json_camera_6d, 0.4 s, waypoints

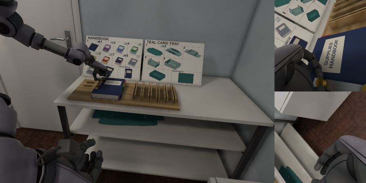R -103 138 379, 14 -26 96, 29 94 21, 16, tips 15 31 124, 22 62 125, 5 62 125, -12 63 122, -31 63 109. L -224 -68 1008, -6 87 48, -83 23 -51, 5, tips 14 -32 108, 22 -58 109, 5 -45 63, -12 -43 56, -28 -40 51. Base. Camera 491, 5 -88 -48
{"right": {"position": [-0.103, 0.138, 0.379], "rotation": [0.948, -0.244, -0.202, 0.285, 0.935, 0.210], "gripper": 0.016, "thumb": [0.015, 0.031, 0.124], "index": [0.022, 0.062, 0.125], "middle": [0.005, 0.062, 0.125], "ring": [-0.012, 0.063, 0.122], "little": [-0.031, 0.063, 0.109]}, "left": {"position": [-0.224, -0.068, 1.008], "rotation": [0.557, 0.427, -0.712, -0.829, 0.229, -0.511], "gripper": 0.005, "thumb": [0.014, -0.032, 0.108], "index": [0.022, -0.058, 0.109], "middle": [0.005, -0.045, 0.063], "ring": [-0.012, -0.043, 0.056], "little": [-0.028, -0.040, 0.051]}, "base": [0.000, 0.000, 0.000]}

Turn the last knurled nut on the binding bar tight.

{"right": {"position": [-0.103, 0.138, 0.378], "rotation": [0.948, -0.244, -0.203, 0.285, 0.935, 0.209], "gripper": 0.016, "thumb": [0.016, 0.031, 0.124], "index": [0.022, 0.063, 0.125], "middle": [0.005, 0.062, 0.126], "ring": [-0.012, 0.063, 0.122], "little": [-0.031, 0.063, 0.109]}, "left": {"position": [-0.223, -0.067, 1.009], "rotation": [-0.052, 0.478, -0.877, -0.997, -0.071, 0.020], "gripper": 0.000, "thumb": [0.017, -0.043, 0.103], "index": [0.021, -0.048, 0.104], "middle": [0.005, -0.044, 0.064], "ring": [-0.012, -0.042, 0.056], "little": [-0.027, -0.040, 0.051]}, "base": [0.000, 0.000, 0.000]}
